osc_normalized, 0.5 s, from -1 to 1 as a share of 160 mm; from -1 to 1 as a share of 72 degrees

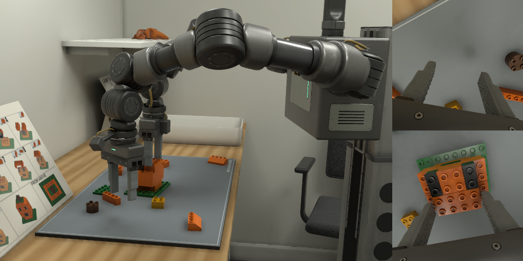R 563 58 885, 0 0 -100, -32 -95 0, 67. L 630 290 866, 0 0 -100, 65 -76 0, 61. Base. Camera 533 1391 1242, -7 -98 -20, -100 6 2

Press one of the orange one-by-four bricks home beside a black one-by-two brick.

[0.083, -0.126, 0.079, 0.000, 0.001, 0.028, -0.12, 0.000, 0.000, 0.000, 0.000, 0.000, 0.000, -0.11, 0.000, 0.000, 0.000]
